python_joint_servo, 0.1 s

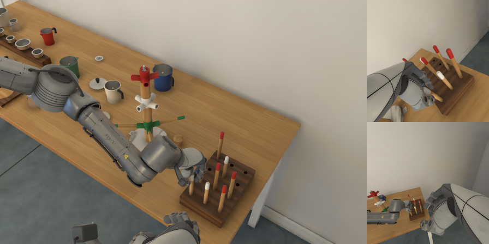R joints -28 86 31 111 -64 48 -159, 465 -400 488, 5 64 -77, 100 -9 -1, 30, tips 15 28 134, 25 73 136, 7 74 135, -11 43 72. L joints 62 -1 -80 56 25 -73 95, 701 -131 128, 0 0 -100, -98 -22 0, 14, tips 16 -34 134, 26 -64 135, 7 -64 135, -11 -44 71. Torso joints 901. Base. Camera 364 -648 1026, 35 60 -72, 88 -47 3
right.servo_j([-0.484, 1.499, 0.537, 1.940, -1.125, 0.840, -2.773])
right.gripper.move(0.030)
right.move_thumb(0.015, 0.028, 0.134)
right.move_index(0.025, 0.073, 0.136)
right.move_middle(0.007, 0.074, 0.135)
right.move_ring(-0.011, 0.043, 0.072)
left.servo_j([1.088, -0.012, -1.401, 0.973, 0.435, -1.269, 1.660])
left.gripper.move(0.014)
left.move_thumb(0.016, -0.034, 0.134)
left.move_index(0.026, -0.064, 0.135)
left.move_middle(0.007, -0.064, 0.135)
left.move_ring(-0.011, -0.044, 0.071)
torso.move(0.901)
base.move(0.000, 0.000, 0.000)

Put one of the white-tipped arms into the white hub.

left.servo_j([1.085, -0.013, -1.402, 0.968, 0.430, -1.264, 1.663])
left.gripper.move(0.007)
left.move_thumb(0.016, -0.036, 0.134)
left.move_index(0.026, -0.059, 0.135)
left.move_middle(0.007, -0.059, 0.135)
left.move_ring(-0.011, -0.044, 0.070)
